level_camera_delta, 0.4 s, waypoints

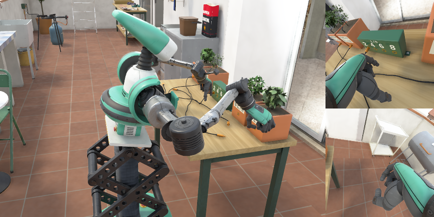R 397 566 1025, 7 98 20, 94 0 -35, 12, tips 17 28 106, 17 66 108, 7 44 74, -10 40 66, -21 39 59. L 282 658 1608, 12 99 -11, -45 -4 -89, 59, tips 15 3 125, 15 -97 126, 7 -44 75, -10 -40 66, -21 -39 60. Base. Camera 758, 1 42 91, 100 -1 0

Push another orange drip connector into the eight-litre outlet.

R500500500t500500499i500501500m500500500r500500500l500500500 L528504408497554499500t501500500i500500500m500500500r500500500l500500499 B500500500
